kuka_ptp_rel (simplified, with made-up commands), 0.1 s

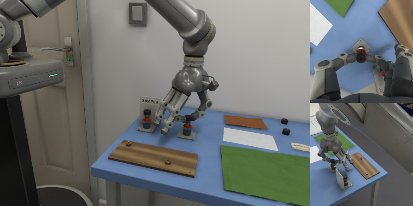R joints -45 50 -42 91 22 64 105, 638 167 56, 0 0 -100, -68 -73 0, 20, tips 0 -24 158, 30 101 174, 0 20 160, -30 95 176. Torso joints 724. Camera 745 -451 326, -32 89 -33, 93 35 4

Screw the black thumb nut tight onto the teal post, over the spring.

PTP_REL {A1 1.23, A2 -0.66, A3 1.95, A4 -0.02, A5 -1.52, A6 -0.89, A7 -6.00}
GRIP(23.1)
SET_thumb({thumb_x 0.0, thumb_y -1.4, thumb_z 0.1})
SET_middle({middle_x 0.0, middle_y 1.1, middle_z 0.2})
